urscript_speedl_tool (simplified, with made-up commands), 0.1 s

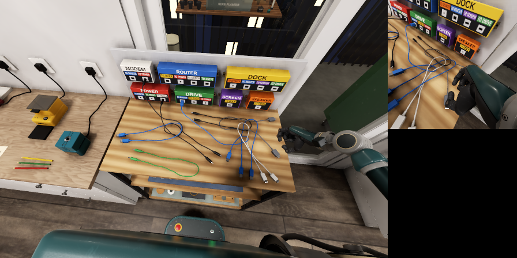R 359 593 302, -38 92 -6, -18 0 98, 8, tips 18 30 106, 18 63 108, 6 43 74, -10 40 66, -22 39 60. Base. Head 6 57. Camera 664, 0 84 54, 100 0 0

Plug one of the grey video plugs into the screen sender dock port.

speedl(in_tool([0.004, 0.020, 0.010, 0.27, 0.05, -0.66]), a=5)
rq_move(233)
set_thumb([0.000, 0.000, 0.000])
set_index([0.000, 0.000, 0.000])
set_middle([0.000, 0.000, 0.000])
set_ring([0.000, 0.000, 0.000])
set_little([0.000, 0.000, 0.000])
set_base([0.000, 0.000, 0.00])
set_head([0.00, 0.00])
